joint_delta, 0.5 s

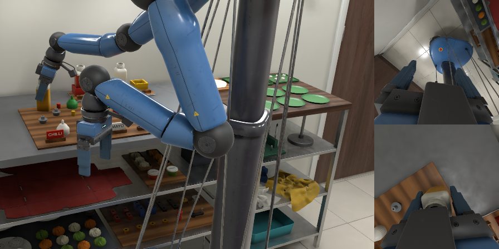R joints 8 45 40 12 -69 -37, 738 -260 70, 30 16 -94, 45 -89 0, 63. L joints 0 -33 145 0 -112 0, 222 216 114, 0 0 -100, 0 -100 0, 94. Torso joints 753. Base. Camera -330 1157 673, 29 -88 -38, -94 -34 7

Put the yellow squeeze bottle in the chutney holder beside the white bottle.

R501487553495463515485 L501498501500501499500 B500500500
